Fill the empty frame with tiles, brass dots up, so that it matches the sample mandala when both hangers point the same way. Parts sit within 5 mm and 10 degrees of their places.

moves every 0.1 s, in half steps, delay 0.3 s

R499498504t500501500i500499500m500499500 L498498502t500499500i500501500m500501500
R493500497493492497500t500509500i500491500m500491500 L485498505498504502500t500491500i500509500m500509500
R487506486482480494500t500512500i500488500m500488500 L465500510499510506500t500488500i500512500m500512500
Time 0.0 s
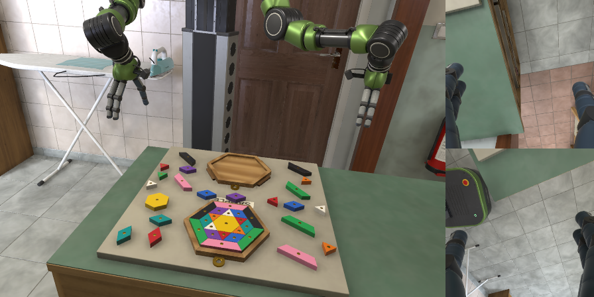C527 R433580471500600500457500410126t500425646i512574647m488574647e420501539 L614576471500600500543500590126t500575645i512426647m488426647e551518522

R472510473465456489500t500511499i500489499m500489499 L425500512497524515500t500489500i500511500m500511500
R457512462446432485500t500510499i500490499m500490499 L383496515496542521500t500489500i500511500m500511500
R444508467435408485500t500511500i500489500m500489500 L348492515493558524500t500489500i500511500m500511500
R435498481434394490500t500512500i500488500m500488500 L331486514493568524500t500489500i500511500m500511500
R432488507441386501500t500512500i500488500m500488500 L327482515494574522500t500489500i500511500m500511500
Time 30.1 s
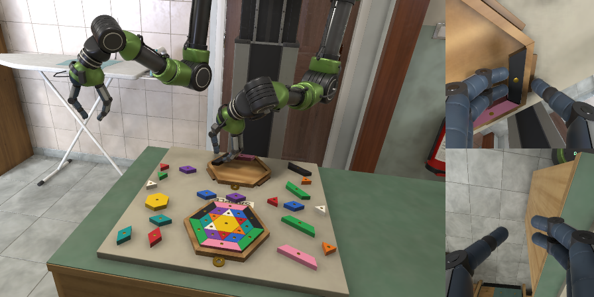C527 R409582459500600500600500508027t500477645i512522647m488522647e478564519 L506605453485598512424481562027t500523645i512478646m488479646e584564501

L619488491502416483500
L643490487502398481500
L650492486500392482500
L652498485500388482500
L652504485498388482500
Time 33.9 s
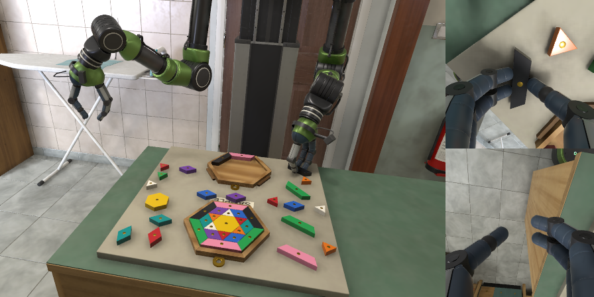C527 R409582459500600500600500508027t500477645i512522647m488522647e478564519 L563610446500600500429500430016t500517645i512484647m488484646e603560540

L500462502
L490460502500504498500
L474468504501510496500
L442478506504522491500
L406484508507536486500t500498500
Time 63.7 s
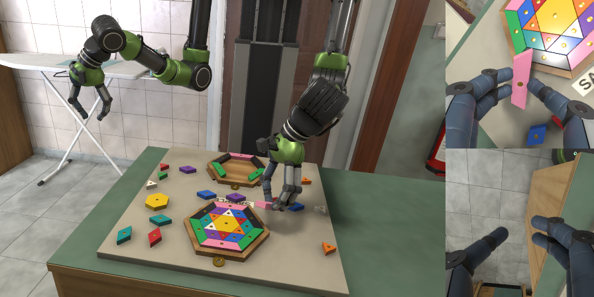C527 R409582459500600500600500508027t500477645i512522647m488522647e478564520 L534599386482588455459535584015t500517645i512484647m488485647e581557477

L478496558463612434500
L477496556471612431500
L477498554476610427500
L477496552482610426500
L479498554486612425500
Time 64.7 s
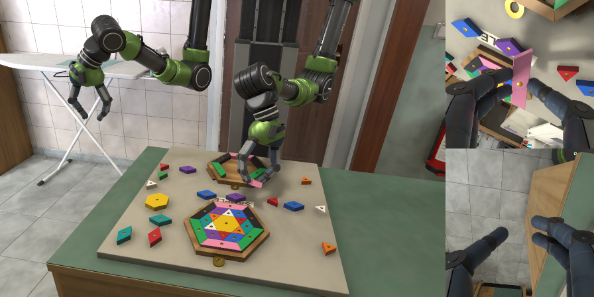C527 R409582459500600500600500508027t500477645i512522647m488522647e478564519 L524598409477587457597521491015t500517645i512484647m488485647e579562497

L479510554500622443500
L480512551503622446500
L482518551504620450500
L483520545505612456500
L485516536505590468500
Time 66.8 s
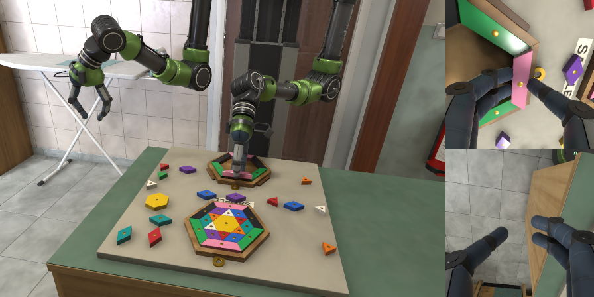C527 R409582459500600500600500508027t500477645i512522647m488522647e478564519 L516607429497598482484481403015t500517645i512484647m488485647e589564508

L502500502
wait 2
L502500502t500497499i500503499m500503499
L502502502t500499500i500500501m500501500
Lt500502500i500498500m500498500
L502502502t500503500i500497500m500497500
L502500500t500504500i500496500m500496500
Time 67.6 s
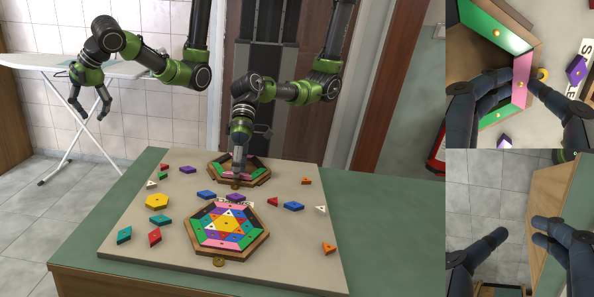C527 R409582459500600500600500508027t500477645i512522647m488522647e478564519 L516608429497598482484481403016t500518645i512484647m488484647e589565508

L502498498t500505500i500494500m500493500
L501498494
L498498492
L498498490m500499499
L500498490
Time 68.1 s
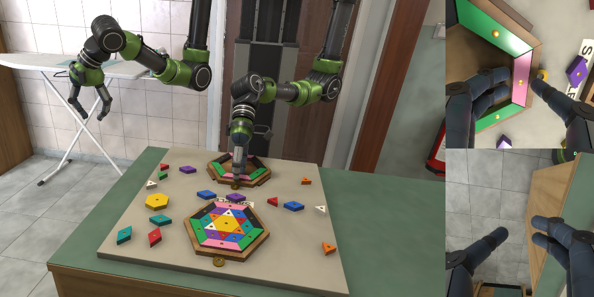C527 R409582459500600500600500508027t500477645i512522647m488522647e478564519 L516608429497598482484481403027t500523645i512479647m488479647e589564508

hold
hold
L502494500
L500486502
L501476504
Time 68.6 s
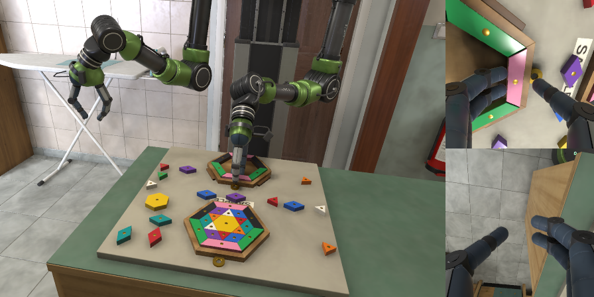C527 R409582459500600500600500508027t500477645i512522647m488522647e478564519 L516608427497598482484481403030t500524645i512477647m488477646e588564507

L499470504
L482472510502498500500
L454478516506496501500
L411484525514494499500
L375490535520492498500
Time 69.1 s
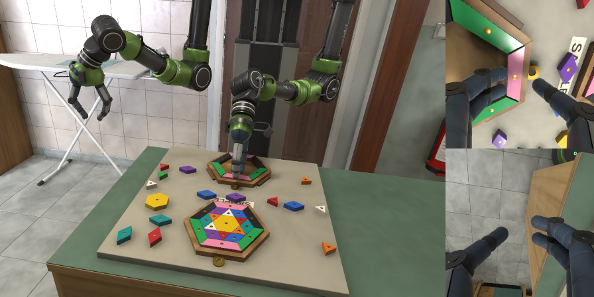C527 R409582459500600500600500508027t500477645i512522647m488522647e478564519 L516604427497598482484481403030t500524645i512477647m488477646e588564507

L354498542524492497500
L356506544524492497500
L385510535518492498500
L420508526512494499500
L458504515
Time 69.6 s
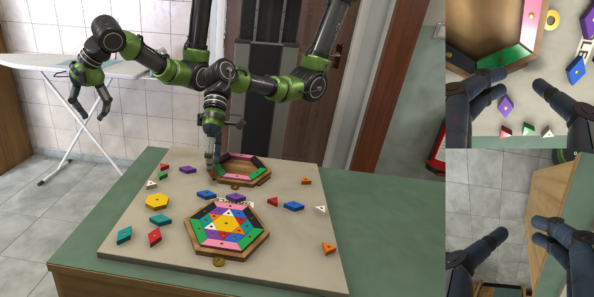C527 R409583459500600500600500508027t500477645i512522647m488522647e478564519 L492603434499600494489494401030t500524645i512477647m488477646e568560497

hold
L497500503502500502500
hold
hold
L502498502
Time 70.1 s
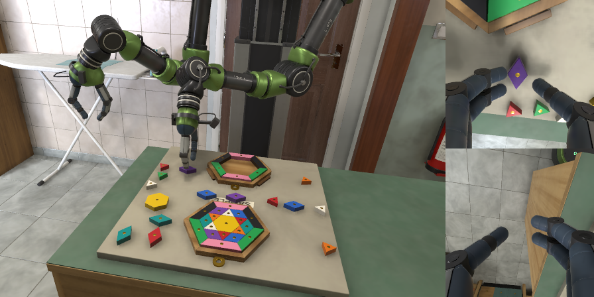C527 R409582459500600500600500508027t500477645i512522647m488522647e478564520 L481604437500600499492499400030t500524645i512477647m488477646e559556494

L502506502
L502522502
L502532502
L502534502
L502524502
hold
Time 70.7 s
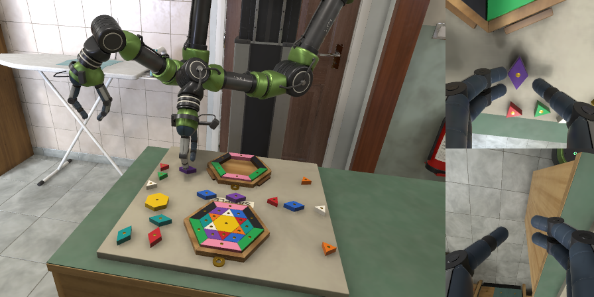C527 R409582459500600500600500508027t500477645i512522647m488522647e478564520 L481606437500600500492500400030t500524645i512477647m488477646e559556494

L502504502
hold
hold
Lt500495500i500506500m500504500
hold
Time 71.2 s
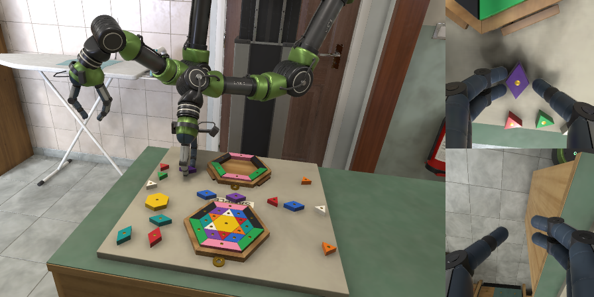C527 R409582459500600500600500508027t500477645i512522647m488522647e478564520 L481610437500600500492500400030t500524645i512477647m488477646e560557494

Lt500495500i500506500m500504500
Lt500495500i500506499m500504500
Lt500501500i500501499m500504500
Lm500504500
Lt500496499i500503499m500501500
Lt500491498i500506499m500501499
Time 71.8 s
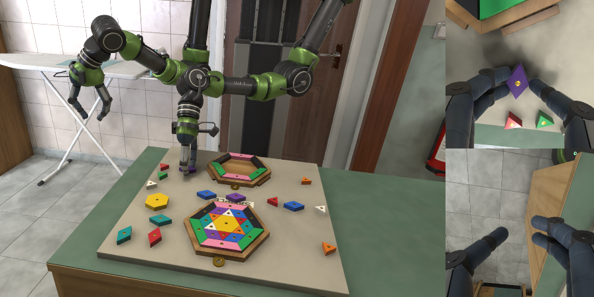C527 R409582459500600500600500508027t500477645i512522647m488522647e478564520 L481610437500600500492500400021t500520646i512482647m488481646e560557494

Lt500492498i500505499
Lt500494498m500503499
L502494502
L502486502i500506498
L502474502
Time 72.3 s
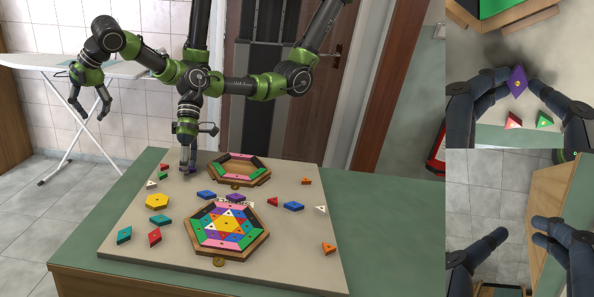C527 R409582459500600500600500508027t500477645i512522647m488522647e478564520 L481610437500600500492500400020t500519646i512482647m488482646e560557494

L502462502
L513460501498506500500
L531466500495516503500
L563476499491534504500
L599482495485554507500m500504498
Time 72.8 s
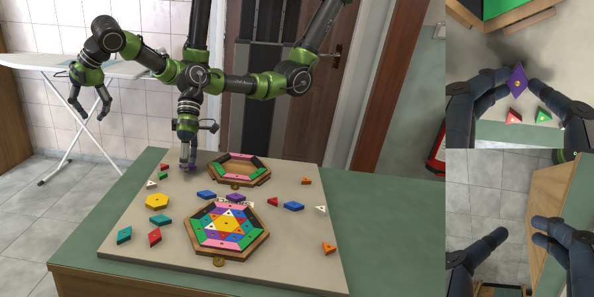C527 R409582459500600500600500508027t500477645i512522647m488522647e478564520 L481606437500600500492500400020t500519645i512482647m488482647e560557494

L628486495480568511500
L638494493477572509500t500494498i500507498
L622500494477564509500t500493498m500504499
L589502497483548506500
L555502498488530503500
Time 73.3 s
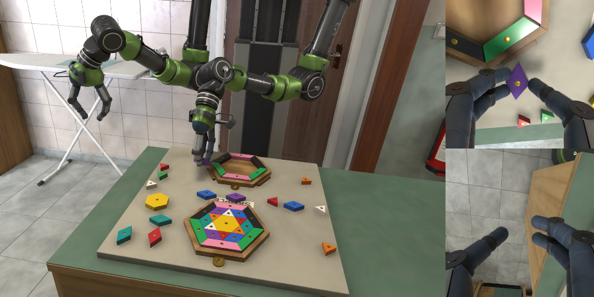C527 R409582459500600500600500508027t500477645i512522647m488522647e478564520 L497602436494600493462491408020t500519645i512482647m488482646e582564504

hold
hold
hold
hold
L502510502498498502500
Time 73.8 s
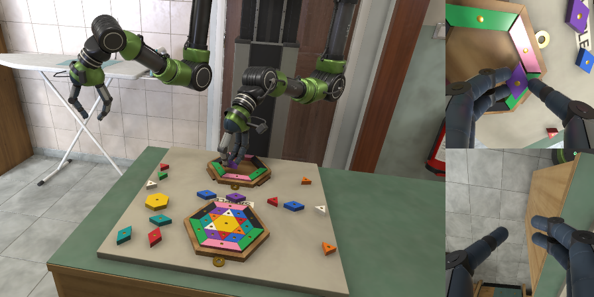C527 R409582459500600500600500508027t500477645i512522647m488522647e478564519 L512602435489598485439481423019t500518645i512482647m488482646e594565512

L502522502
L502526502
L502522502
hold
L502506502
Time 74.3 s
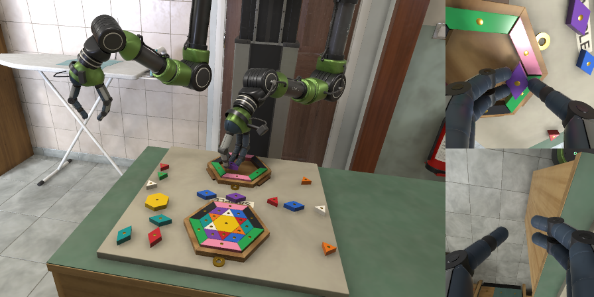C527 R409582459500600500600500508027t500477645i512522647m488522647e478564519 L512604435488598485439481423019t500518645i512482647m488482646e595565512

hold
hold
hold
L500500502t500495498i500505498m500504499
L500502502t500498500i500502500m500501500
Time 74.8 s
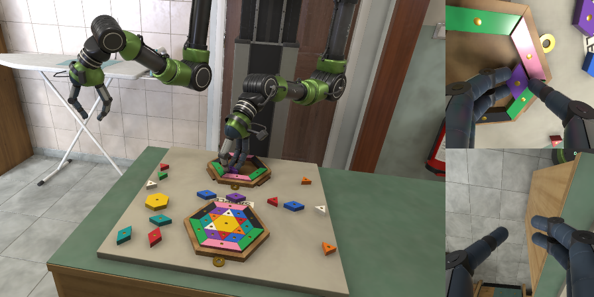C527 R409582459500600500600500508027t500477645i512522647m488522647e478564519 L512607435488598485439480423019t500518645i512482647m488482646e595565513

Lt500501500i500499500m500499500
L502502502t500502500i500498500m500498500
L500500500t500503500i500497500m500496500
L500498498t500504500i500496500m500496500
L497498495
L494498493m500499500
L494498493t500501500
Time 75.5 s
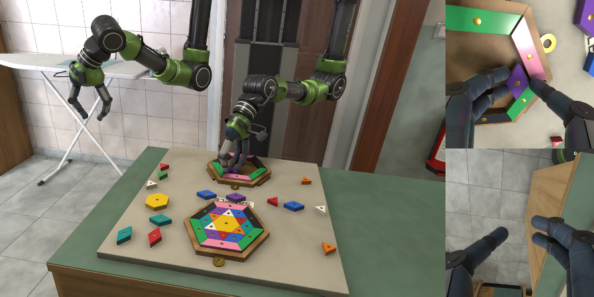C527 R409582459500600500600500508027t500477645i512522647m488522647e478564519 L512607435488598485439480423024t500521646i512479647m488480646e595565513

Li500500499
L500494500
L502488502m500499500
L503480503
L502474500500498500500
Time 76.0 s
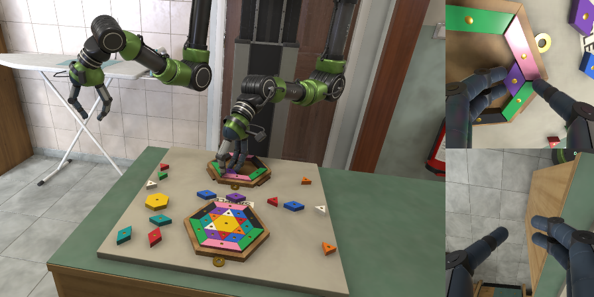C527 R409582459500600500600500508027t500477645i512522647m488522647e478564519 L510607433488598485439480423030t500524646i512477647m488477646e593565511

L493476487504490499500
L483482467508478498500
L463488434516458497500
L449492405521442493500
L439496390523432491500
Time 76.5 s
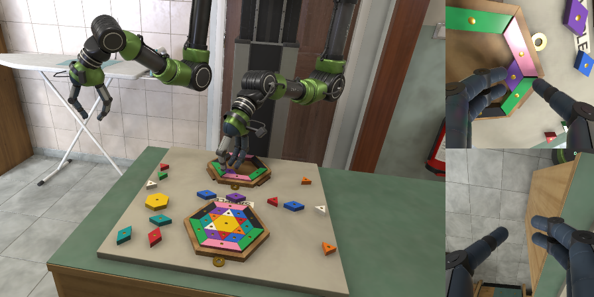C527 R409582459500600500600500508027t500477645i512522647m488522647e478564519 L510603432488598485442481421030t500524646i512477646m488476646e591565509

L441502390520432489500
L453506414514444491500
L469506441509462494500
L485502470505478497500
hold
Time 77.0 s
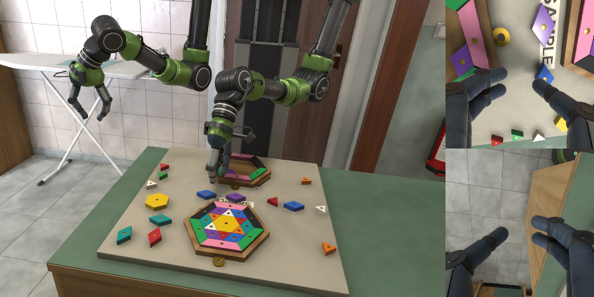C527 R409583459500600500600500508027t500477645i512522647m488522647e478564519 L501603416496600496473495404031t500524646i512477646m488476646e572560492

hold
hold
hold
L500516500
L498532500498502500500
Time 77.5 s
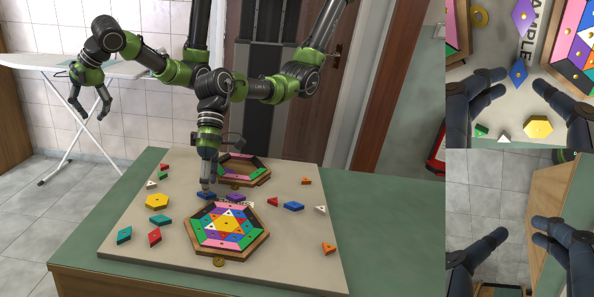C527 R409582459500600500600500508027t500477645i512522647m488522647e478564520 L497604408500600500491500400031t500524646i512477646m488476646e562555483

L500538502
L500532502
L502518502
hold
hold
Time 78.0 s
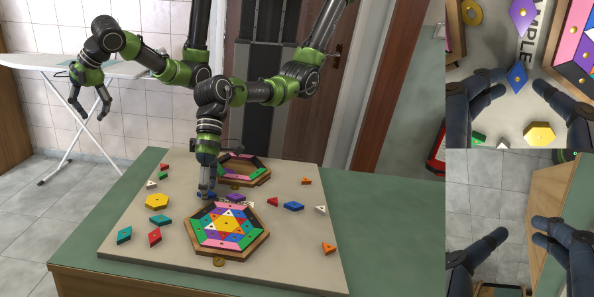C527 R409582459500600500600500508027t500477645i512522647m488522647e478564520 L496609408500600500490500401031t500524646i512477646m488476646e562555484

hold
Lt500495500i500504500m500504500
Lt500494500m500505500
Lt500494500i500504500
Lt500494500i500504500m500505500
Lt500499499i500499500m500505500
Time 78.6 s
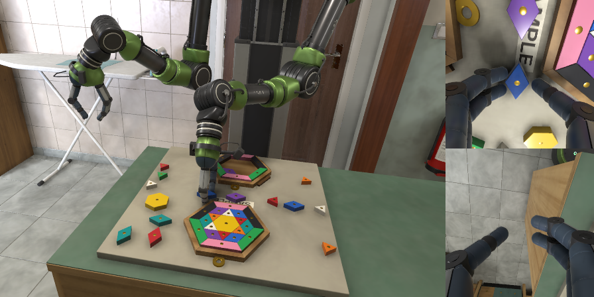C527 R409582459500600500600500508027t500477645i512522647m488522647e478564520 L496610408500600499490499401027t500522646i512478646m488478646e563555484

Lt500498499i500501500m500501500
Lt500495498i500503499m500502499
Lt500493498i500505499
Lm500503499
L502490502t500495499
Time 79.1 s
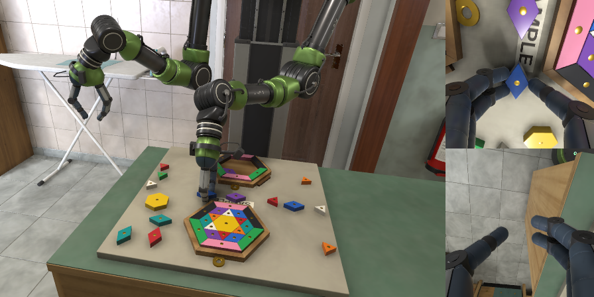C527 R409582459500600500600500508027t500477645i512522647m488522647e478564520 L496610408500600499490499401021t500518646i512480647m488481647e563555484

L502480502m500504499
L502466502
L505460505500498500500
L518462517498492498500
L537472537493482497500
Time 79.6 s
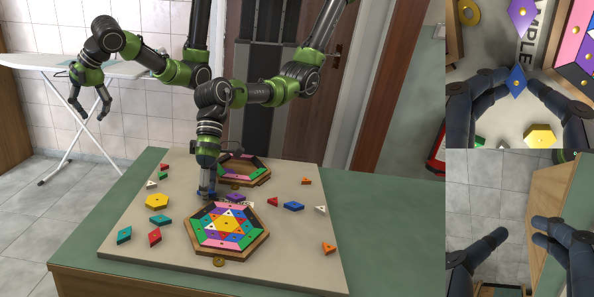C527 R409582459500600500600500508027t500477645i512522647m488522647e478564520 L496609408500600499490499401020t500517646i512480647m488481647e563555484

L568478569487466497500
L595482596481452496500
L610490611477444497500t500494498i500505498
L610500609477444497500i500506498m500505498
L591506589481454498500
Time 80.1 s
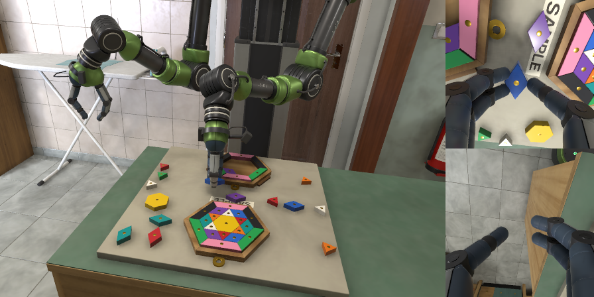C527 R409583459500600500600500508027t500477645i512522647m488522647e478564520 L505602416501600494505494400020t500517646i512480647m488481647e570559492

L565506562487466497500
L536504535491480498500
hold
Lt500496498i500504499m500503499
hold
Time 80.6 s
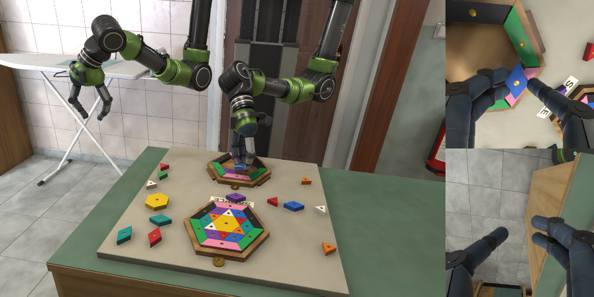C527 R409582459500600500600500508027t500477645i512522647m488522647e478564519 L522602433506598482534481408019t500517646i512480646m488482646e584564505

L502500502502500500500
hold
hold
hold
L500510502
